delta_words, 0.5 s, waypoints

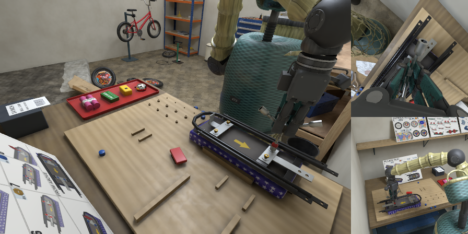R 283 261 363, 0 100 0, -40 0 -91, 11. Camera 415, 3 56 83, 100 -5 0

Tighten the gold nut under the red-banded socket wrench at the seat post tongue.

R right 0 cw 16 close 3
